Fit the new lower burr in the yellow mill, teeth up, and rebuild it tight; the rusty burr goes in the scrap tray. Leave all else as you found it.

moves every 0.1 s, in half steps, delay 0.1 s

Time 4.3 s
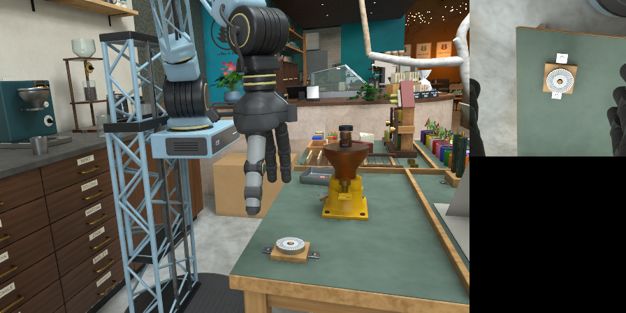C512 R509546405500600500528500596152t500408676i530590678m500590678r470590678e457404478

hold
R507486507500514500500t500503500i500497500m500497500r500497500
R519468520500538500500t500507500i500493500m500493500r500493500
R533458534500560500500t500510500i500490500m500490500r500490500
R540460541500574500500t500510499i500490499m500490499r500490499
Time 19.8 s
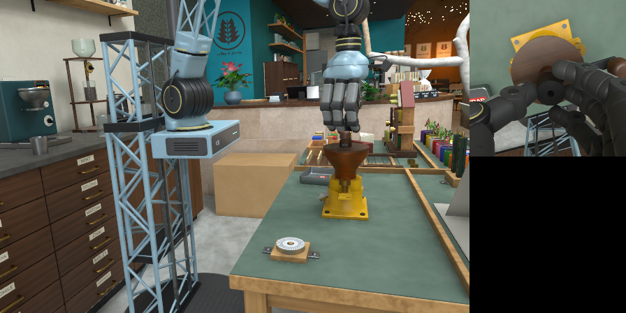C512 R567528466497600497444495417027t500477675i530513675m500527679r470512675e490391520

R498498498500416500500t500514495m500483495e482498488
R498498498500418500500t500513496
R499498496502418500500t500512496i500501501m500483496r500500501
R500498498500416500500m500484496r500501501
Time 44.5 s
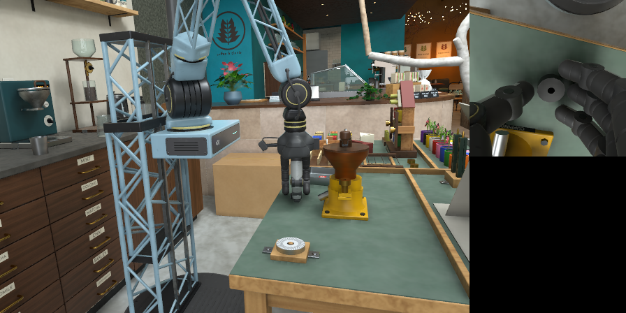C512 R538575487501600504514496599042t500470675i530523677m500535679r470524677e489403488

R498456500i500508501m500499499r500507501
R500478502r500504500
Rm500497500r500502500
hold
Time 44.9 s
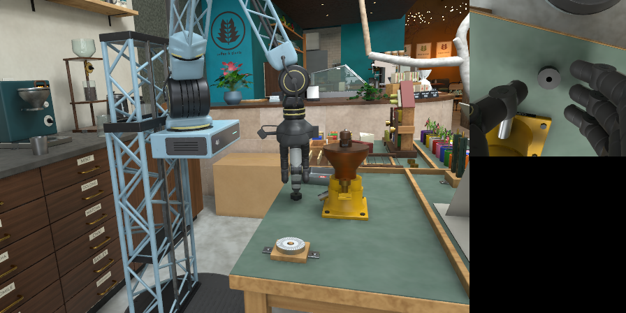C512 R538568487501600504514496599048t500464676i530534678m500535678r470534678e481398492

hold
Rt500497501i500503501m500502501r500504501
Rt500485505i500515504m500514504r500519503
Rt500465505i500533504m500530504r500550502
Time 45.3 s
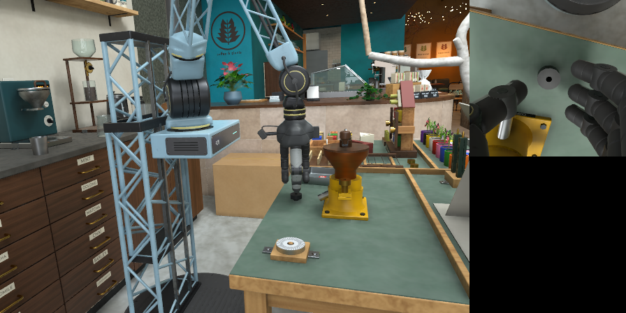C512 R538568487501600504514496599054t500461677i530538679m500538680r470539679e481398492

Rt500453501i500547500m500545500r500578483
Rt500457496i500537497m500542496r500563481
Ri500526495m500528495r500541479
Rt500485495i500512497r500518488
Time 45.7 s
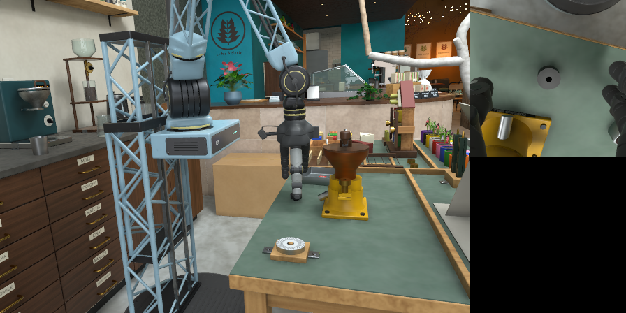C512 R538568487501600504514496599149t500414678i530584680m500586679r470616664e481398492

Rr500509493
Rt500497499
R501486492500502500500t500502499i500496500m500497500
R507462475500506500500t500506500i500492500m500493500
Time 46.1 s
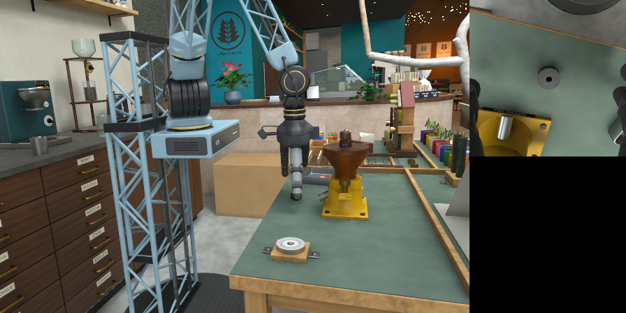C512 R538567486501600504514496599152t500408676i530589678m500589678r470624658e481398493

R514436458500510500500t500509500i500490500m500490500
R522418442500514500500t500510500i500490500m500490500
R531408435500518500500t500510500i500490500m500490500
R539406432502520500500t500508500i500496500m500496500
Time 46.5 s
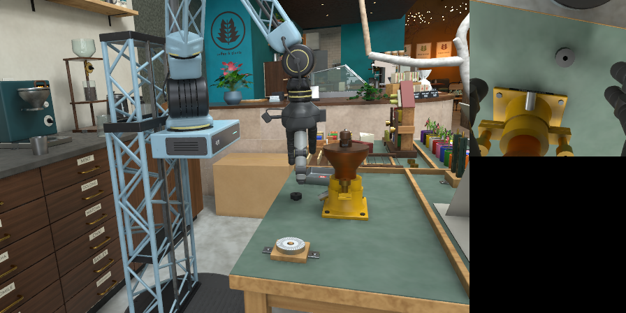C512 R543551475501600504524496597133t500420677i530576679m500576678r470624657e472394499

R549410433502520500500t500507499i500496499m500496499
R555416434500522500500i500496499m500496499
R564422439500520500500t500499500i500496500m500496500r500499500
R571434444500516500500t500496499i500499500m500499500r500500499
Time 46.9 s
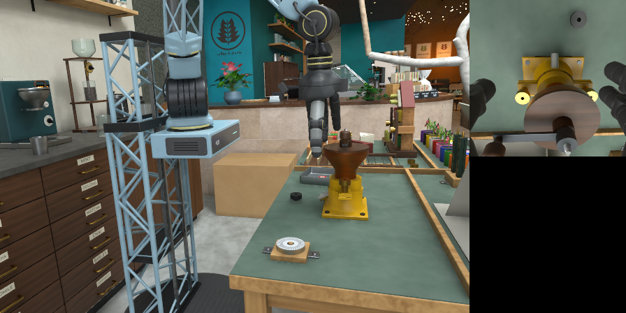C512 R554533462502600505538495592122t500426676i530571678m500571678r470624658e471393501

R566456452500512500500t500500499m500499500r500501499
R550486469500508500500t500503500i500498500m500497500r500501499
R532510483t500511502i500492501m500491501r500497503
R513526492498502500500t500502500i500501500m500501500r500500501
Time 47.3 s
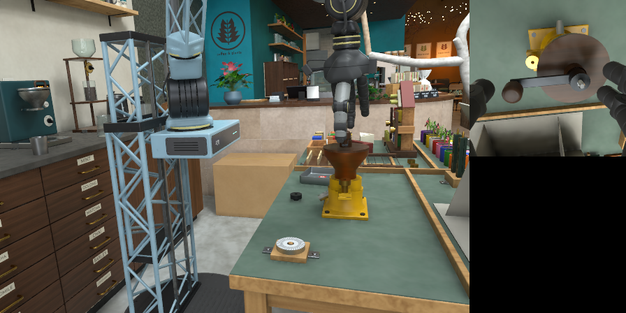C512 R564528455502600505544495590120t500426676i530570678m500569678r470624657e475396496

R504528497i500502500m500503500
R500516502
hold
hold
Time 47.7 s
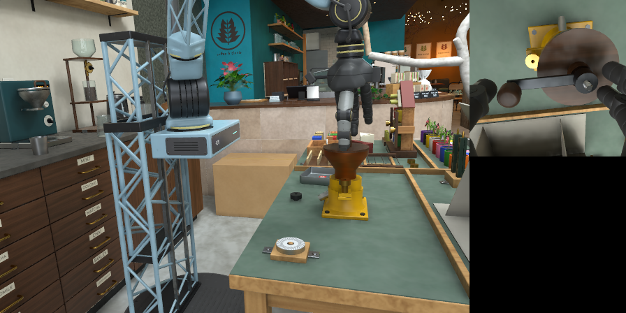C512 R565532454502600504544495589119t500427676i530570678m500570678r470625657e478398492

Rt500502500i500499500m500499500
R500500502t500506500i500495500m500495500
Rt500509500i500492500m500492500
Rt500511500i500490500m500489500
Rt500509500i500490500m500489500
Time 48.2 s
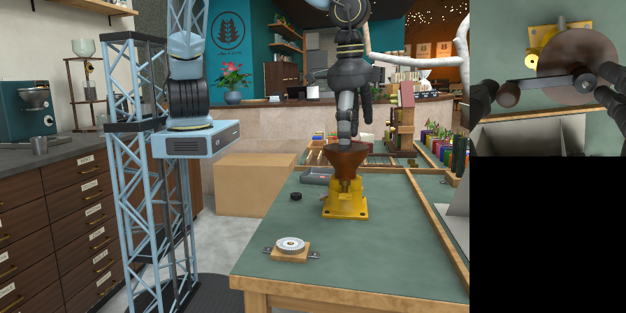C512 R565532454502600504544495589104t500435676i530563678m500563678r470625657e478398492

Ri500495500m500495500
Rt500495500i500499500m500499500
Rt500499501i500497500m500497500r500498502
R500498502t500506501i500494500m500494500r500493506
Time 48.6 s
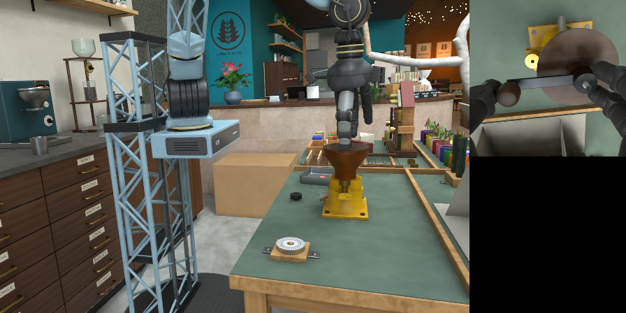C512 R565532454502600504544495589101t500434676i530558678m500558678r470624657e478398492

R498496502t500511501i500491500m500492500r500493506
R498494500i500493500r500492506
R500488500t500515500i500489500m500488500r500492506
R500468500r500492506
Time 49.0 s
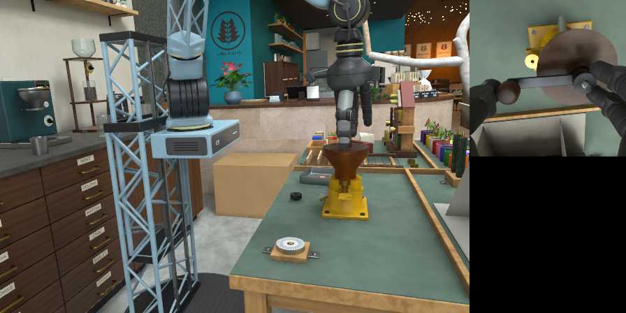C512 R565531454502600504544495589098t500436676i530555678m500557678r470615665e477397493

R506450499r500492505
R527452490500498500500r500492505
R554470478502496500500r500492505e518520467
R578510467502492500500r500492505
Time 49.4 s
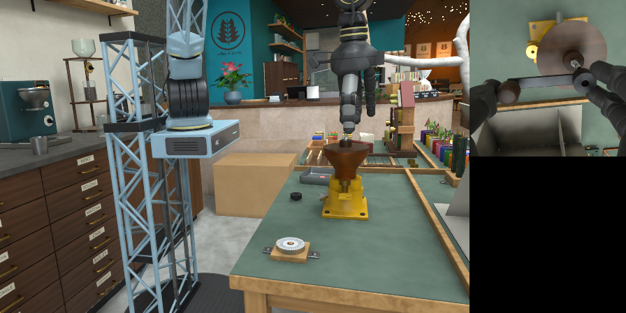C512 R569522453502600504543496590097t500436676i530555678m500556678r470607670e477396496

R590548461500488500500
R588582466500484500500
R577606471500484500500
R557620476498484498500
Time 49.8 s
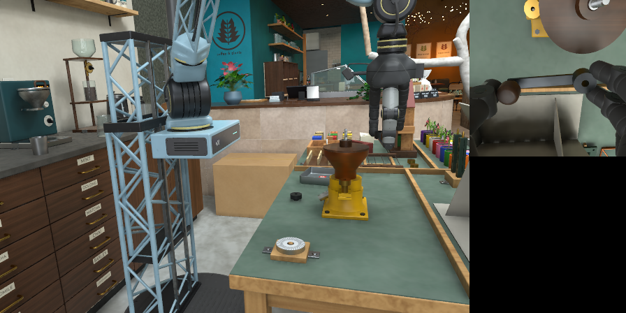C512 R587534446501600506535494594097t500436676i530555678m500556678r470600674e488408480

R546626481498482498500
R533628487498484498500
R523626491498486498500e546572451
R514604496498490498500
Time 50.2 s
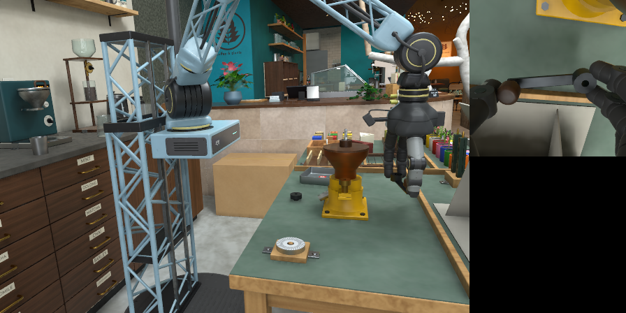C512 R596564442500600505523495597097t500436676i530555678m500556678r470600675e505428463

R506574499500494498500
R500538500
R498514500
hold
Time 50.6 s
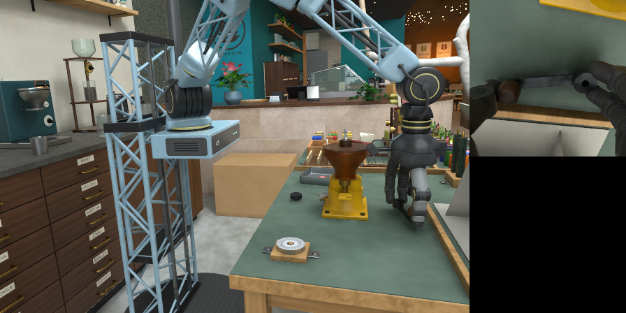C512 R597574442501600505520495598097t500436676i530555678m500556678r470600675e508434460

hold
R502504500492500503500
R502510500487500506500
R503516504
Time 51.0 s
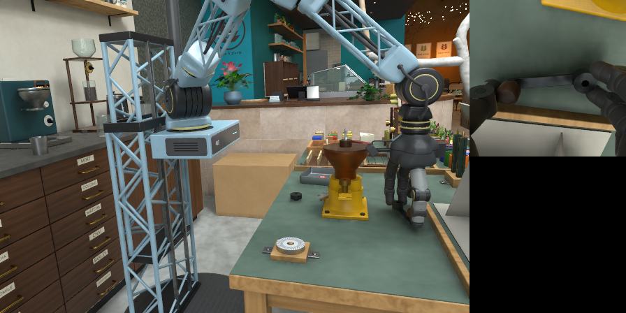C512 R597575442499600501520500598097t500436676i530555678m500556678r470600675e511433463

R500518500
R498514498
R500504500
hold
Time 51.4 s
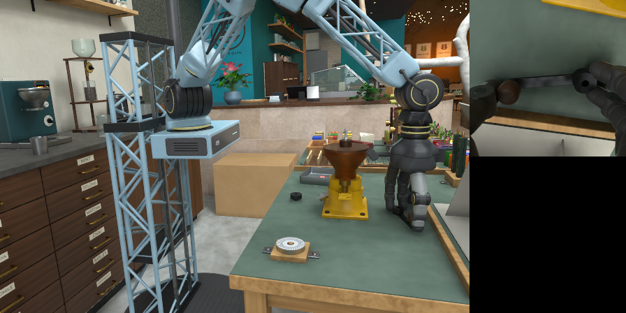C512 R597578442498600500520501598097t500436676i530555678m500556678r470600675e513434463

hold
Rt500507500i500495500m500494500
Rt500499500i500499500m500499500
Ri500501500m500501500
hold
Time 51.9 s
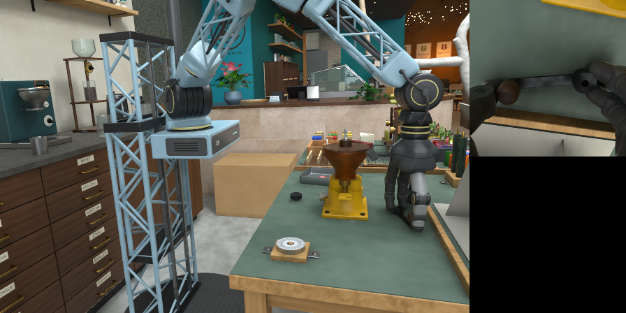C512 R597578442498600500520501598098t500435676i530556678m500557678r470600675e513434462

Rt500500501i500501500m500502500
Rt500499500i500502500
Rt500496500i500506500m500506500r500502499
R500496502t500493499i500512500m500512500r500513492
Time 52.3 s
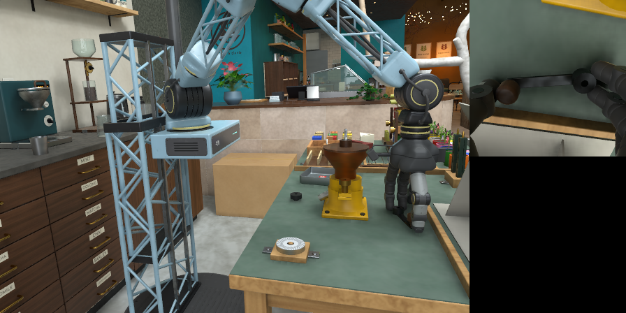C512 R597578442498600500520501598103t500432676i530559678m500559678r470600675e513434463

R500474502t500491500i500514500m500517500r500515491
R496446503498506500500t500491500i500512500m500514500r500514490
R483422510500520500500t500493500i500508500r500511491
R471414522500534500500t500497500m500502500r500509492
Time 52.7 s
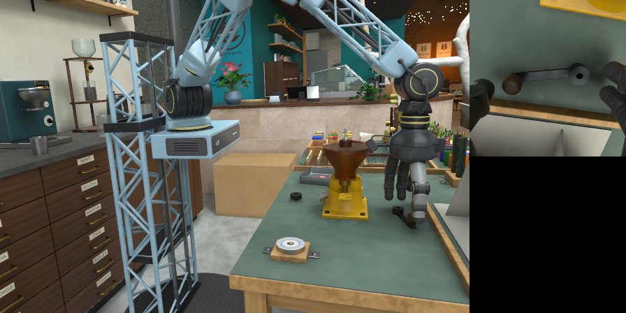C512 R597570442498600499523501597128t500424676i530572679m500575678r470615665e511430465

R458410532500548500500r500508493
R451408539502558500500r500505496
R447412540502564500500r500503498
R443416540500568500500
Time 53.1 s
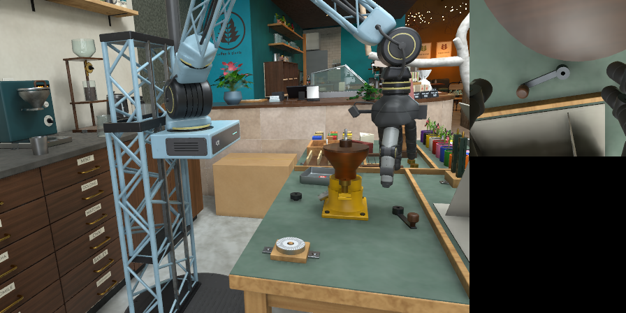C512 R588551449499600500557501582130t500422676i530575679m500576678r470624657e502415477

R442420544500566500500
R440426547502562500500
R441446542502552500500t500501500
R449472537502538500500
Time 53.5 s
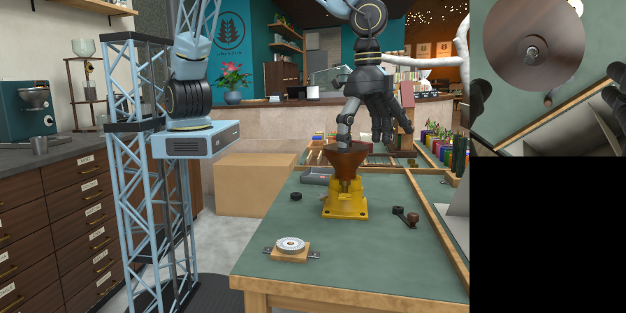C512 R575535458500600500588500547130t500422676i530575679m500576678r470625657e491399496

R463510527502528502500
R480542515500520502500e505504491
R493552505500510502500
R498540500
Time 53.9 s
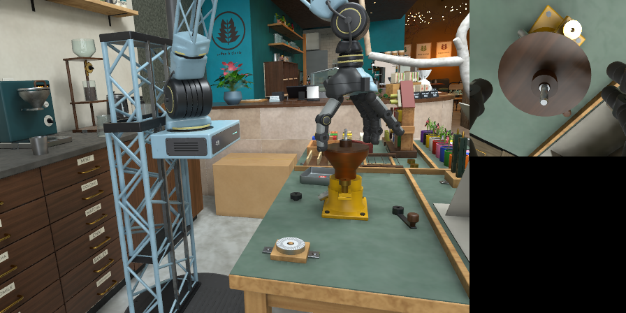C512 R568540463500600500596500529130t500422676i530575679m500576678r470625657e488396501

R498522502
hold
R500500500
hold
Rt500502500m500499500
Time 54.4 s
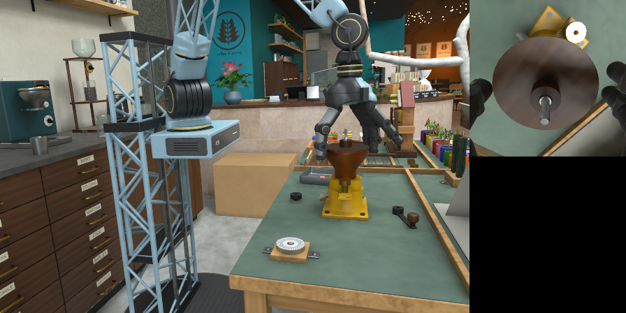C512 R568543463500600500596500529130t500422676i530575679m500576678r470625657e489397500

Rt500505500i500496500m500495500
Rt500508500i500493500m500492500
Rt500510500i500490500m500490500
Rt500509500i500490500m500489500
Rt500507500i500489500m500490500
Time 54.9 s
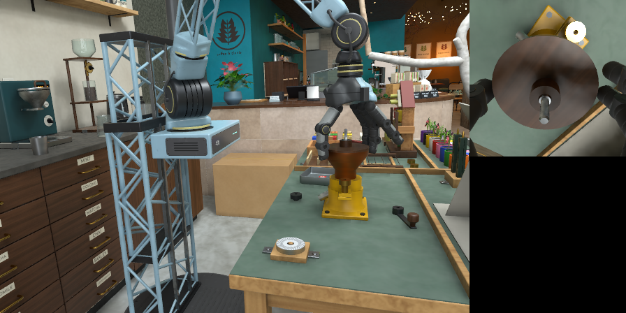C512 R568543463500600500596500529112t500431676i530567679m500567678r470625657e489397500

Rt500493500i500496500m500495500
Ri500496500m500500499
Rt500501500m500497500
Rt500515501i500491500m500489500r500496503
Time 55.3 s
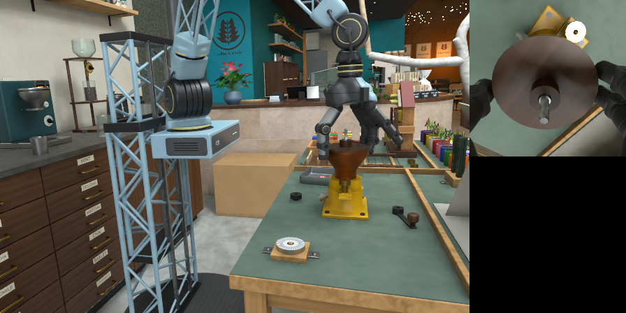C512 R568543463500600500596500529110t500427676i530559679m500561678r470625657e489397500

R500498500t500525500i500485499m500482500r500493506
R500494500t500523500i500485499m500482500r500493506
R500486500t500523499i500484499m500479499r500492506
R500466500r500492506
